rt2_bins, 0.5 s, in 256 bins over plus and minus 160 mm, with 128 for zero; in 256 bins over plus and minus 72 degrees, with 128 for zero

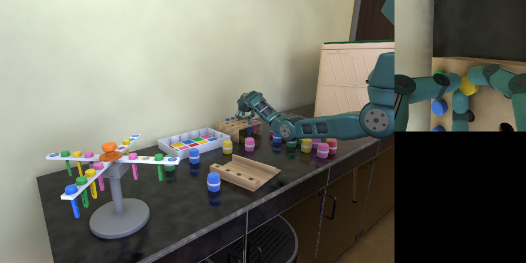R 837 -63 93, 58 -25 -78, -71 31 -63, 13, tips 0 -8 147, 16 9 151, -16 9 151. Base. Camera -303 754 475, 86 -40 -32, -43 -90 -4

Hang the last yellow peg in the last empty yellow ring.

0 128 128 134 128 128 128 254 128 128 128 128 128 128 128 128 128 128 128 128
